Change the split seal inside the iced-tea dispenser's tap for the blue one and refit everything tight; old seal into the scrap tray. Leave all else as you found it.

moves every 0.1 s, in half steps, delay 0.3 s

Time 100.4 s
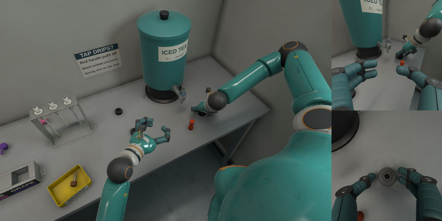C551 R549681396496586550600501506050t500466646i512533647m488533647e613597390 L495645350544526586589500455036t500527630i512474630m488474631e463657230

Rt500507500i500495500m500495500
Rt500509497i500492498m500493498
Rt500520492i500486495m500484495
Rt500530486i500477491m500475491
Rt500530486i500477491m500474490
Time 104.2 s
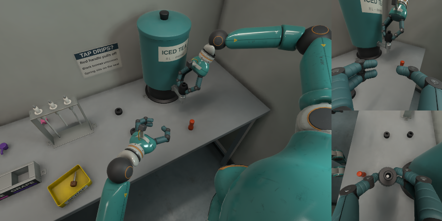C551 R523643398451585479444488582032t500475645i512523646m488526647e621581387 L495645350544526586589500455036t500527630i512474630m488474631e463656230

hold
R500500500496500498500
R500502498492500497500e490496503
R500504498492500497500
R502506500
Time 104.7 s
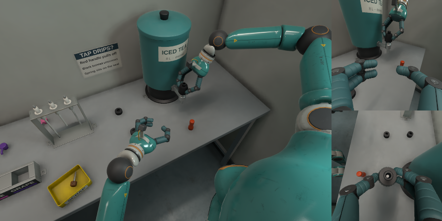C551 R523643398451585479444488582032t500475645i512523646m488526647e622581387 L495645350544526586589500455036t500527630i512474630m488474631e463656230

R502510500
R500512500
R500510500
R500510500t500522492i500484495m500478492
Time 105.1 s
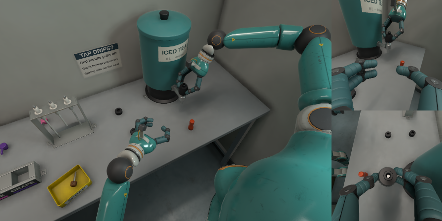C551 R524644397453585475444493583032t500475645i512523646m488526647e620581387 L495645350544526586589500455036t500527630i512474630m488474631e463657230

R500512500t500525490i500482494m500475491
Rt500528488i500480492m500473489
Rt500530487i500479492m500472489
hold
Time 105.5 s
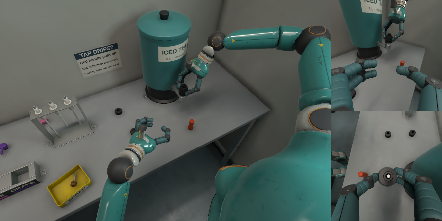C551 R524646397452584476444492583032t500475645i512522646m488526646e620581387 L495645349544526586589500455036t500527630i512474630m488474631e463656230

R500510500498504498500i500480493
R500510500498530498500
R502512498500558498500
R504506496500566498500
R504506496498564500500
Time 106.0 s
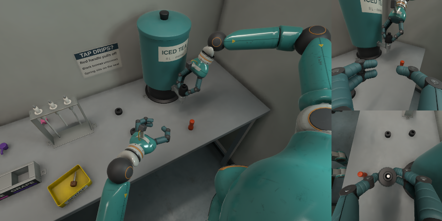C551 R523646397452584476445492583031t500475645i512521645m488525646e620581387 L495645349544526586589500455036t500527630i512474630m488474631e463657230

R504506496498562500500
R504506496498562498500
R504506496498564498500
R504506496500566498500
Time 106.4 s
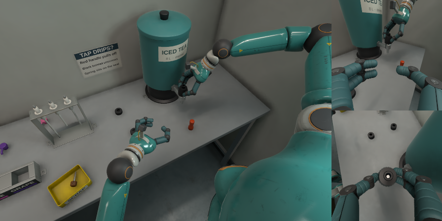C551 R523646397446584501491493599031t500475645i512521645m488526646e626578384 L495645349544526586589500455036t500527630i512474630m488474631e463657230

R504506498500566498500
R502506498498574498500
R502506498498586498500
R502506498500596500500
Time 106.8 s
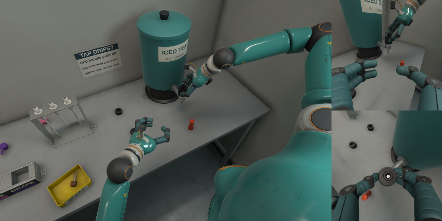C551 R523646397452584525537493593031t500475645i512521645m488525646e622578386 L495645349544526586589500455036t500527630i512474630m488474631e463657230

R502506500500606500500e389524520
R500506500500614498500
R500506502500618498500
R500506502500618498500t500531486i500482494e386514491
